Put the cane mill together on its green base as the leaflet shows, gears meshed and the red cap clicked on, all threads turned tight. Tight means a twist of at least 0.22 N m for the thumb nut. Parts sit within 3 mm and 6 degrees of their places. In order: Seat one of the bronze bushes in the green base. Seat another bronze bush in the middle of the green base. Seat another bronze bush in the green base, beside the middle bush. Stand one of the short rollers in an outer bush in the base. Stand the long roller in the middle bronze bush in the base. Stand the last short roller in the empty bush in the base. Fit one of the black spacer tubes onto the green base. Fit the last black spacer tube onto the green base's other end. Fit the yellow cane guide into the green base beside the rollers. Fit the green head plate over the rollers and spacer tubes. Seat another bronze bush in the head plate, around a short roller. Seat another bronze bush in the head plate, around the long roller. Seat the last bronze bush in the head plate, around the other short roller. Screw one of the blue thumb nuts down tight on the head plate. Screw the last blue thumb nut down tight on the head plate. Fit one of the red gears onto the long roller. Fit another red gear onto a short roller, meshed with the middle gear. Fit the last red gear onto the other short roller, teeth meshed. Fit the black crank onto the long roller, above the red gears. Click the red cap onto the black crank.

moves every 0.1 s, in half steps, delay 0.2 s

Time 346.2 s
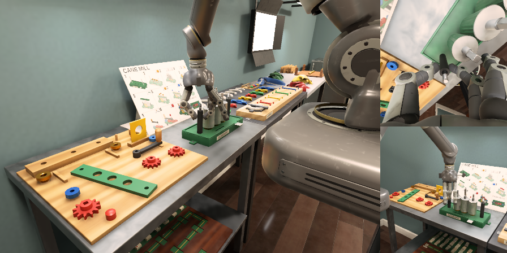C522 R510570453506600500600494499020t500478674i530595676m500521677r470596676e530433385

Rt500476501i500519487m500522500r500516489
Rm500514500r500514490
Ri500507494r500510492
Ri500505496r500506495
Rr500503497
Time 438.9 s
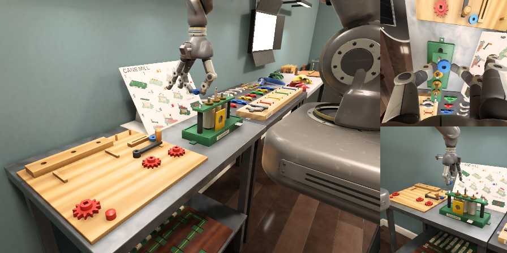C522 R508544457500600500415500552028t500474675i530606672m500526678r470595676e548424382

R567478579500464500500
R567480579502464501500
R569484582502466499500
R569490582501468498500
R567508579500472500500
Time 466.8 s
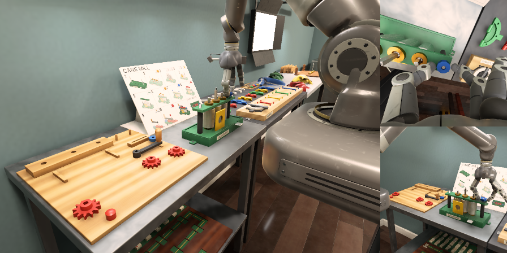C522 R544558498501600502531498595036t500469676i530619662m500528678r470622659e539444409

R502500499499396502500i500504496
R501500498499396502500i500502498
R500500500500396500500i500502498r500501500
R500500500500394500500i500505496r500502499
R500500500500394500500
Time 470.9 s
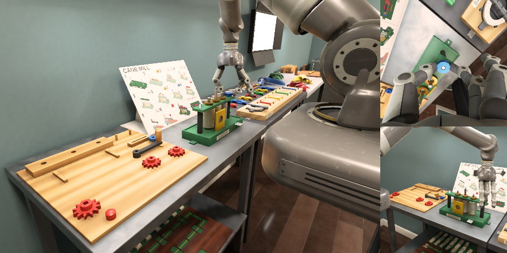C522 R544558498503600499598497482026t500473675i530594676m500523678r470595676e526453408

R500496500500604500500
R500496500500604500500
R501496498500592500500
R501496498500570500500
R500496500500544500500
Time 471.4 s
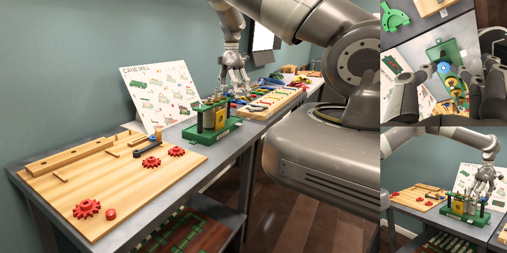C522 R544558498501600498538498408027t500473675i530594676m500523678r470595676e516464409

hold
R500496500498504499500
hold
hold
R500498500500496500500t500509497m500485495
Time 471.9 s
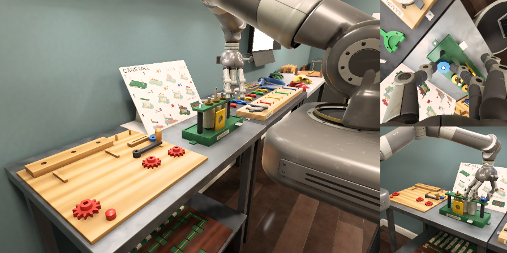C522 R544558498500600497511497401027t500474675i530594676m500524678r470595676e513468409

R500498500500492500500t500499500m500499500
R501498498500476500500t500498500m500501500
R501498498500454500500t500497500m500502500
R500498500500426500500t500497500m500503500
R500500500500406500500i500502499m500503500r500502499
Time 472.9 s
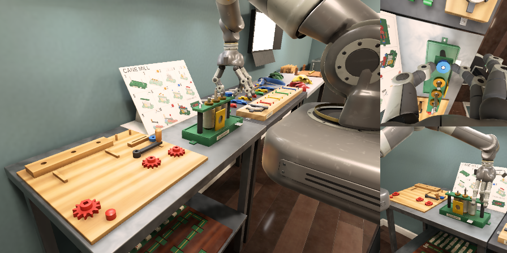C522 R544558498502600498592497462036t500469676i530601673m500529678r470602673e522457408

R500498500500396500500i500511492r500512491
R503498497500396500500i500508494
R509500490498398499500t500506499
R504500495500396500500
R499502502500396500500t500501500i500501499r500501499
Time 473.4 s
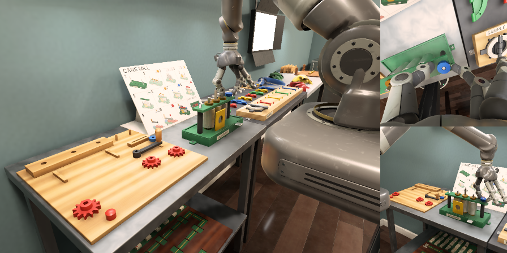C522 R544558498502600501582497557039t500467676i530621659m500529678r470623659e531448408

R500500500498396499500i500501499
R502500499498398499500r500501499
R500500500499398502500r500502498
R500500500499400502500
R502498501500420500500
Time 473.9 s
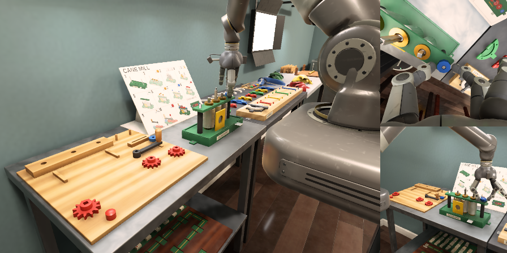C522 R544558498501600502497498600037t500469676i530624658m500529678r470622659e543443409

R500498500500444500500r500503497
R500500500500470500500
hold
Rr500504496
hold
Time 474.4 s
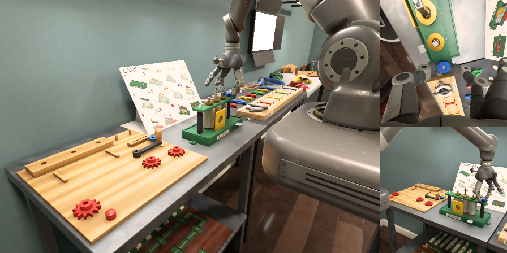C522 R544558498499600502444498583037t500469676i530624657m500529678r470622659e551441411

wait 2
Rt500505500i500501499m500496500r500503498
hold
Rm500496500
Rt500501500m500500501
Rt500513496i500497503m500479493r500497502
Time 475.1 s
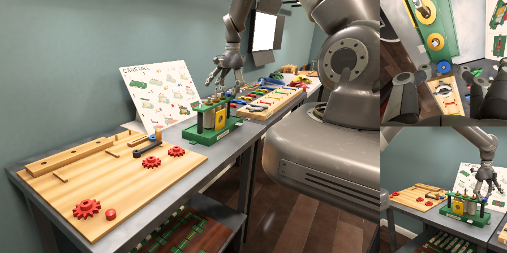C522 R544558498499600502444498583033t500471676i530624657m500528678r470623658e551441411

Rt500527488i500494505m500460480r500493506
Rt500537481i500493506m500447467r500492506
Ri500492506m500449469r500492506
R498498499500514500500t500534483i500492506m500450471r500492506
R498498499500540500500t500529488i500492506m500457478r500492505e479504494
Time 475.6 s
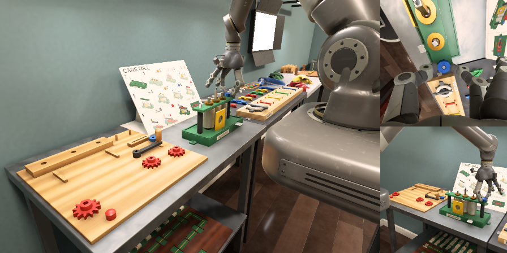C522 R544558498499600502444498583026t500475675i530619662m500524677r470617663e551441411

R498498499500568500500t500524491i500492505m500464484r500492505
R496498499500592500500t500527489i500492505m500459480r500492505
R496498499500604500500t500531486i500492505m500454475r500492505
R498498501500608500500t500534483i500492505m500450471r500492504
R498498501500608500500t500536482i500492504m500448469r500491504
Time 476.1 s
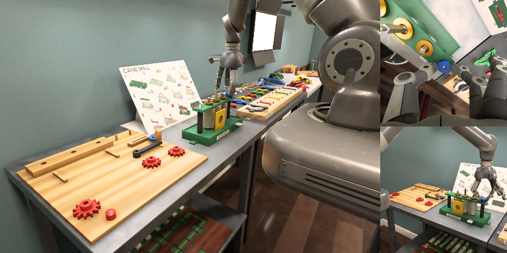C522 R544558498500600502500498600026t500475675i530607670m500524677r470606670e545442410

R498498501501606498500i500493504r500493504
R498498501501606498500i500494503
R499498502502608501500
R499498502502608501500
R501498504500608500500e454536500
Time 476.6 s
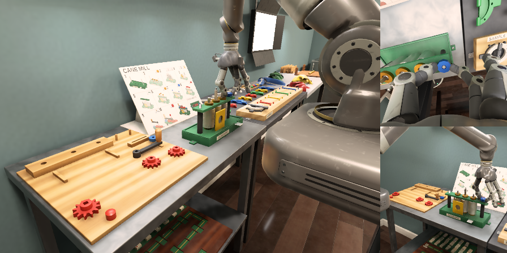C522 R544558498502600501585498552025t500475675i530596676m500524677r470596676e533447408

R501498504500608500500
R501498504501608498500
R503498503501598498500
R502498501500580500500
R502496501500562500500
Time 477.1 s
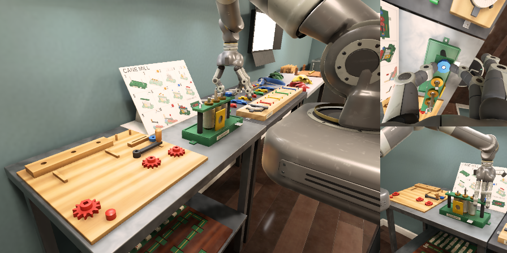C522 R544558498502600498589497454025t500475675i530595676m500523677r470595676e522456408

R502498501500544500500
R502498501500528500500
hold
R502498499500504500500
hold
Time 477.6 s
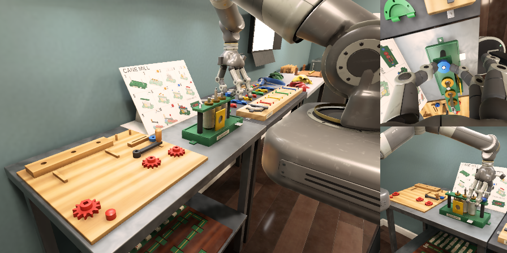C522 R544558498501600498561497421025t500475675i530595676m500523677r470595677e517462409

hold
Rt500519493m500471488
Rt500499500m500499500
Rt500499500m500501500
Rt500498500m500502500
Rt500498500m500503500
Rt500495500i500508496m500506500r500508496
Rt500494500i500517491r500517491
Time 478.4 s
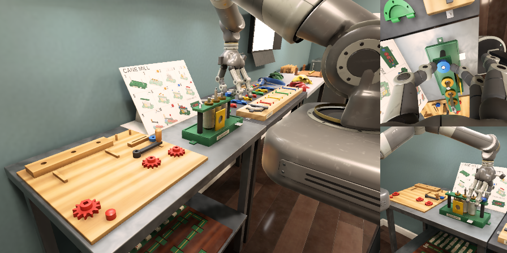C522 R544558498501600498560497420030t500472675i530595676m500526678r470595677e517462408

Rt500494500i500520487r500517490
Rt500497500i500519487r500516490
Rr500512491
R500494500i500509493r500511491
R500484500r500507494
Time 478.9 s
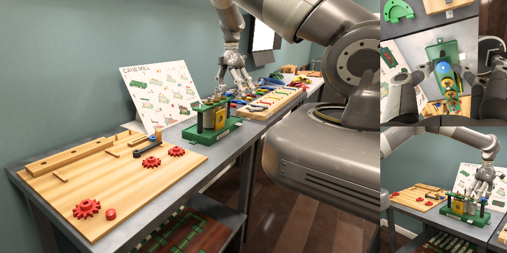C522 R544558498501600498560497420042t500466675i530615665m500531678r470613667e517462408

R500464500r500505496
R498442499500498500500i500502498m500501500
R495422496500492500500
R490404493500486500500i500501499
R479400486500476500500i500502498
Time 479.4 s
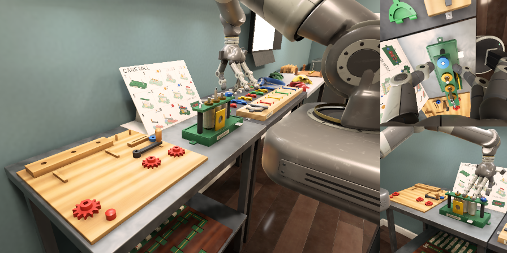C522 R544550498501600498560497420043t500466675i530624658m500532678r470625657e519458407

R470406479500468500500
R460420472500466500500
R450434465498464499500
R441450459498464499500
R434466454499464502500
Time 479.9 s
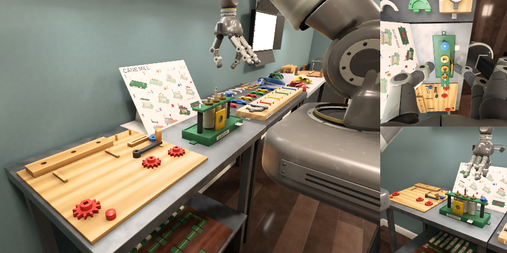C522 R537525494502600499578498437043t500466675i530623659m500532678r470624658e523445397

R429480449499464502500
R427492448498464499500
R425502448498464499500
R425508448500464500500
R428510447499464502500e490490460
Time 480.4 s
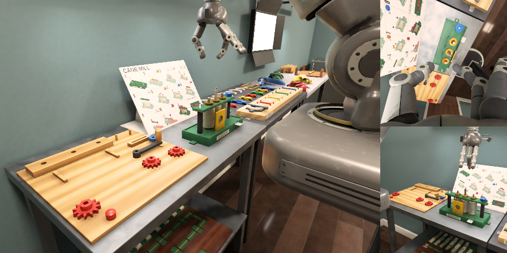C522 R519516481502600500595498468043t500466675i530623659m500532678r470624658e523437383

R428508447499464502500
R425510448498464499500
R427512448498464499500
R429516451499464502500
R431524450499464502500
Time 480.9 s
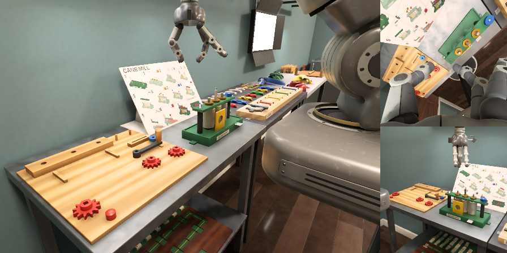C522 R498519466502600500600498503043t500466675i530623659m500532678r470624658e521433372

R434536453499464502500
R438548456500464500500
R446558462500466500500
R453566466499466502500
R462576473499464502500
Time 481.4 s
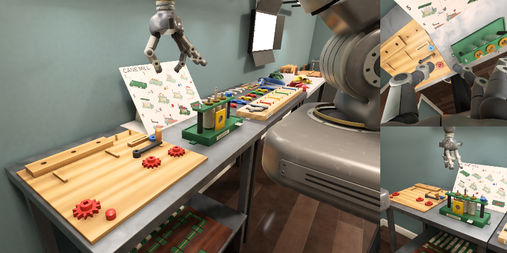C522 R479528453501600500593499537043t500466675i530623659m500532678r470624658e519434366

R469582479499464502500
R474584482499464502500
R482586484499464502500
R486592490501468502500
R490602493501472502500
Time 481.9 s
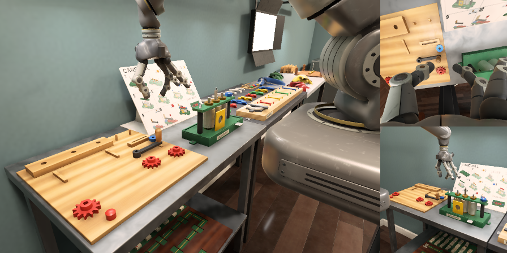C522 R469547446501600500577499564043t500466675i530623659m500532678r470624658e512439367

R493598494500478500500
R497584497500488500500
R500564500501496502500
R502542501
R500520500
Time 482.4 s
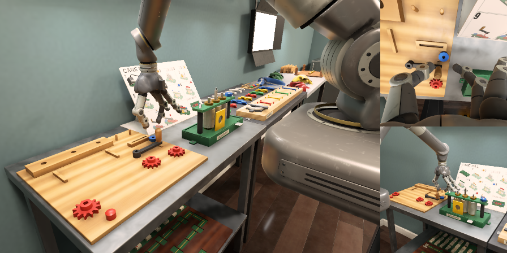C522 R466575443501600499556500583043t500466675i530623659m500532678r470624658e505449373

R500506500500500500500
hold
hold
R500506500
R499516502
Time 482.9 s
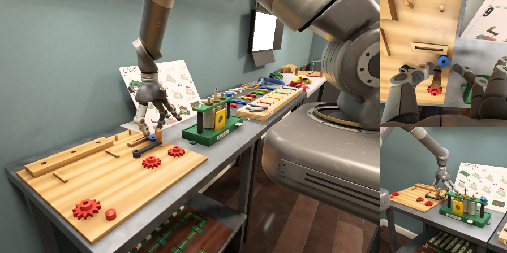C522 R466581443500600500556500583043t500466675i530623659m500532678r470624658e503451375

R499526502
R499530502
R500524500
R500518500
R500508500
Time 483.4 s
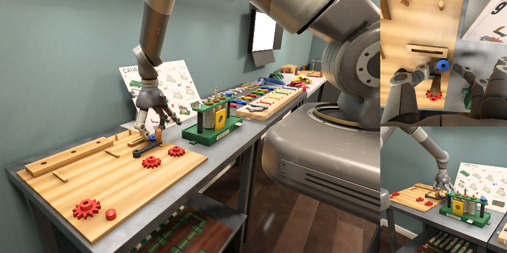C522 R466586444500600500556500583043t500466675i530623659m500532678r470624658e502454377

hold
hold
R500500500
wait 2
Rt500504500i500502498m500496500
hold
Rt500504500m500496500
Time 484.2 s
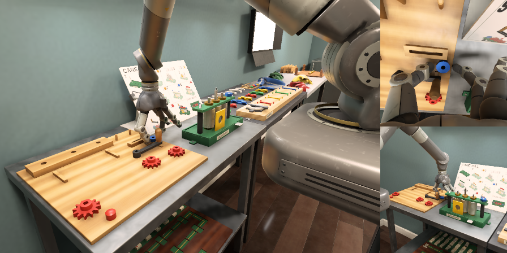C522 R466588444500600500556500583043t500466675i530623659m500532678r470624658e501455377

Rt500504500m500496500
Rt500504500m500496500
Rt500504500m500496500
Rt500499500m500500501
Rt500503499i500502498m500494498r500500499
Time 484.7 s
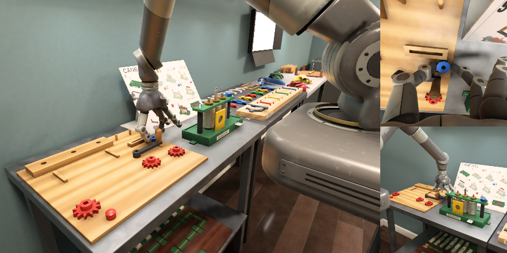C522 R466588444500600500556500583032t500471676i530622660m500526678r470624658e501455377

Rt500507498i500498501m500487496r500497503
Rt500511497i500494505m500483494r500493506
R500494500i500493506r500492506
R500484500t500512497i500494504m500484495r500491507e501494490
R500464500500498500500i500495504r500493505
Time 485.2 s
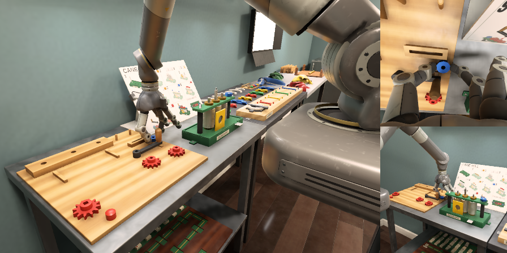C522 R466588444500600500556500583029t500472675i530617664m500524677r470620662e501455377

R500442500500494500500t500509498i500495503m500486496r500493505
R502428501500486500500t500505499i500493504m500491498r500496503
R504426501500476500500t500504499i500495503m500493498r500497502
R504432501500468500500t500506498i500495503m500491497r500499500
R504440501498464499500t500507498i500495503m500489496
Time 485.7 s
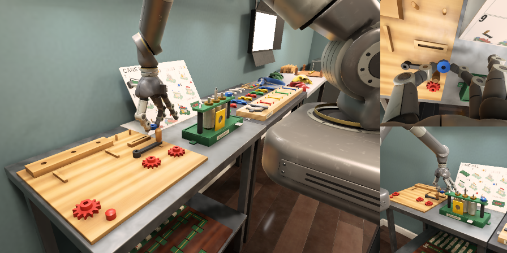C522 R466574444500600500549500587029t500472676i530606671m500525678r470608670e505449374

R506444502498464499500t500508498i500496502m500487496
R508446502501464498500t500509497m500485495
R508446502501464498500t500511497i500498501m500484495
R508448502498464499500t500511496i500497501m500483494
R510448503498464499500
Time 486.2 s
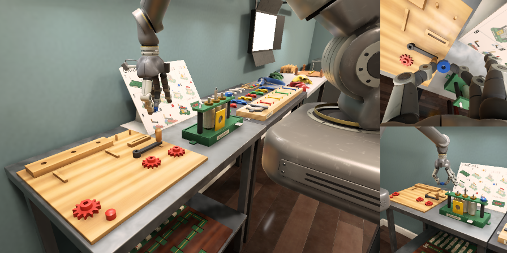C522 R468558444500600500517500599029t500473676i530600674m500525678r470602674e514440373

R513448504500464500500
R516448502500464500500i500497501
R520450503500464500500
R523452506500464500500
R527454508498464499500
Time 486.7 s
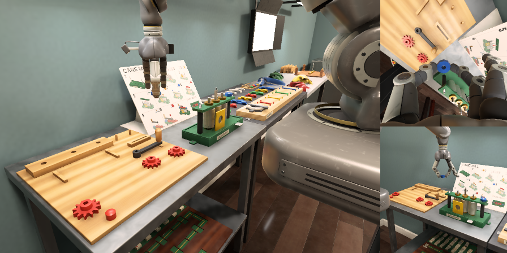C522 R471543445500600500481500598028t500473675i530596676m500525678r470602674e523433373

R531458507499464498500
R539464509501464498500
R545472510500464500500
R549482510498464499500
R551494512498464499500
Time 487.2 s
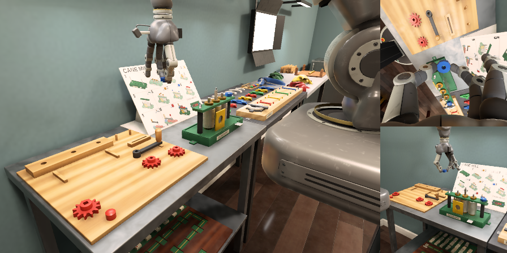C522 R480532447500600500448500586028t500473675i530595676m500525678r470602674e533427373

R551502512500464500500
R553508511501464498500
R553510513501464498500
R551516512500466500500
R549520512500466500500
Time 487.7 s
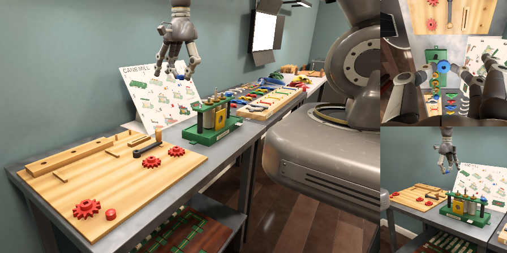C522 R494531450500600500422500562028t500473675i530595676m500525678r470602674e542423373

R545528509500464500500
R543540510500464500500
R537552508501470498500
R528562506501478498500
R516556502500488500500
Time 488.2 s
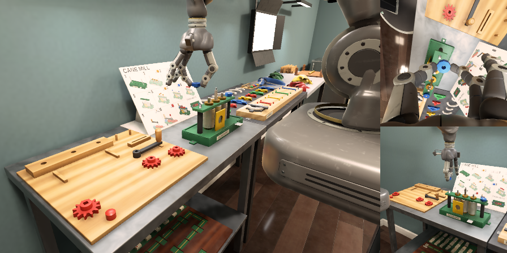C522 R507540453500600500405500533028t500473675i530595676m500525678r470602674e547422376

R508540502500496500500
R502522501
R500512500t500508497m500485495
Rt500505499i500499501m500491497r500506496
R500502500t500504499i500499500m500493498e492502498
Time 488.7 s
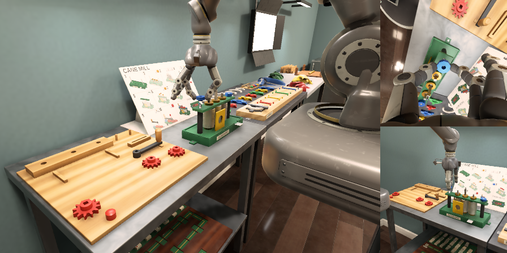C522 R510551454500600500403500525028t500473675i530595676m500525678r470602674e544425381

R500502500i500501499r500507495
R499504498i500502499
Ri500503499
hold
hold
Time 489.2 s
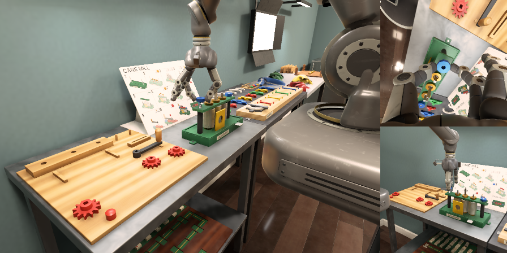C522 R510552453500600500403500525029t500472676i530596675m500525678r470602674e543425381

R499506502501498502500
R501512504
R501514502501500502500
R500514500
R500514500
R500514500
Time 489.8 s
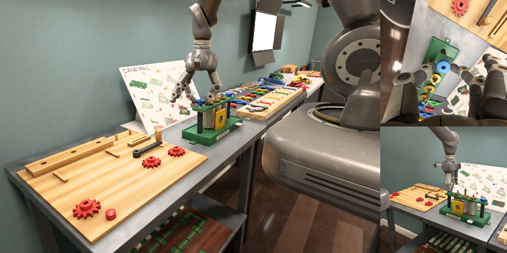C522 R510555454499600501403499524029t500472676i530597675m500525678r470602674e543425382

hold
R500502500
Rt500506498i500499500m500491497
Rt500505499m500492498
R500502500500504500500t500508498m500488496
R500502500500522500500t500512496i500501500m500481493r500507495
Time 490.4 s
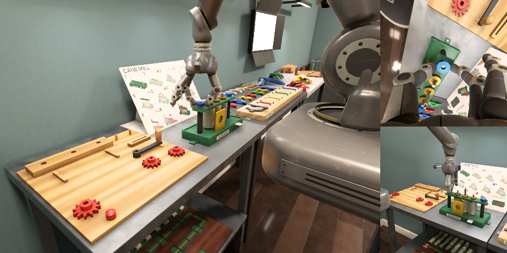C522 R510557454499600501403498524029t500472675i530597675m500525678r470602674e542426383

R500502500500544500500t500516495m500476491r500507496
R500502500500564500500t500518494i500499501m500474490r500506496
R500502500500578500500t500518494m500473489
R498502499500582500500i500498501
R498502499500582500500
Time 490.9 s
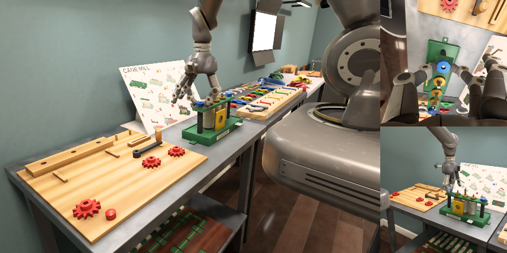C522 R510557454499600501411498546027t500473675i530597675m500524677r470604673e540427381

R498502499500584500500i500499500
R498502499500582500500e469510485
R498502501500570500500
R498500501500554500500
R498500501500530500500
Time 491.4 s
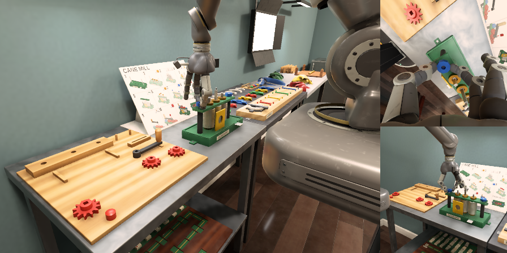C522 R510557454500600501478499597027t500473675i530595676m500524677r470604673e533428378

hold
hold
R498500499t500514496m500479493r500503498
R498500499500492500500t500505499m500493498r500501499
R498500499500474500500t500499500m500501500r500501500
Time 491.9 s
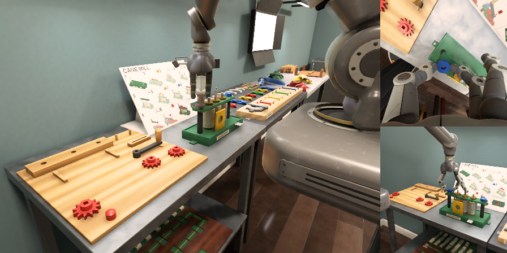C522 R510557454501600501503499600027t500473675i530595676m500524677r470604673e531429377

R498502499500454500500t500498500m500502500
R498502499500428500500t500498500
R500500500500408500500
R502498501499400502500i500504498m500501500r500502499
R502500499499398502500t500499500i500512494r500509494
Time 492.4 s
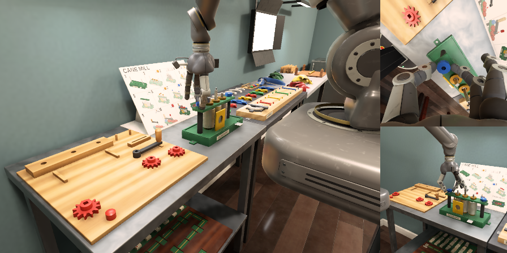C522 R510557454501600501468499595032t500471676i530595676m500526678r470603673e534428378

R500500500500398500500m500501500r500508495
R500500500500398500500
R500500500500400500500t500499500i500511493m500501500r500507495
R502500501500400500500i500514491m500501500r500508494e517498513
R500500500500398500500i500514490r500510492
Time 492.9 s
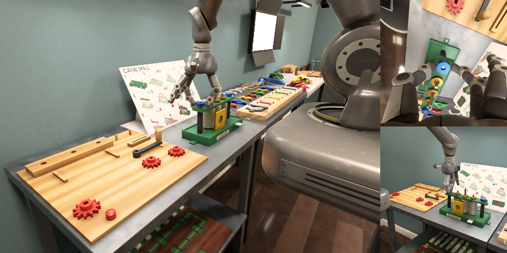C522 R510557453499600501403499526034t500470676i530606671m500528678r470611668e542426383

R500500500500398500500i500510492r500506495
R501500502500400500500m500501500r500505495
R500500500500400500500i500503497r500504496
R500500500500400500500i500502498
R500498500500398500500
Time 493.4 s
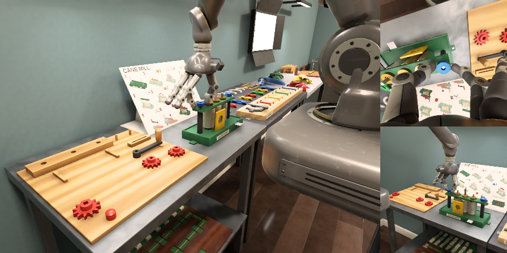C522 R510557454499600500424499435036t500469676i530623659m500528678r470621660e548426387

R499500502498398499500
R499500502498406499500
R500502500500432500500e523502515
R501502498499458502500e539504523
R501500498499470502500e551508533
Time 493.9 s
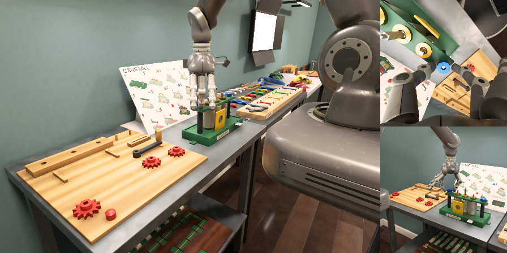C522 R510557454500600498511498401036t500469676i530624657m500529678r470624657e553426391

R499498502500478500500e548508530
R499498502500490500500
hold
hold
hold
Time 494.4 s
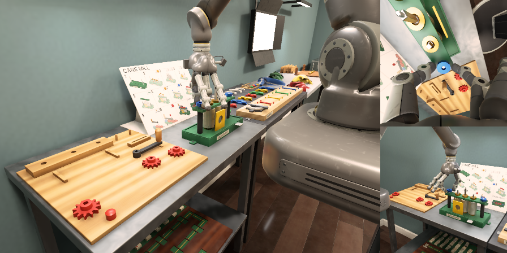C522 R510557454500600498538498407036t500469676i530624657m500529678r470624657e563428397

R501500498500502500500t500502500m500498500e505500504
R501498498500504500500t500505500m500496500e509502505
R500498500500508500500m500496500e509502505
R500500500500516500500t500505500m500496500e505502504
R500500500500530500500t500499500m500496500
